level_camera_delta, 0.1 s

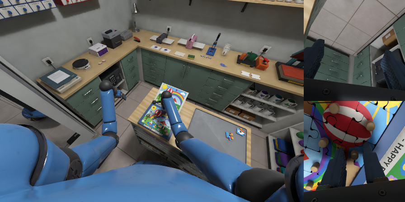R 104 782 458, 0 100 0, -8 0 100, 30. L -269 654 515, 4 94 34, -99 0 12, 94. Base. Camera 822, 0 81 59, 100 0 0

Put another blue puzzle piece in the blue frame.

R502491499500499500500
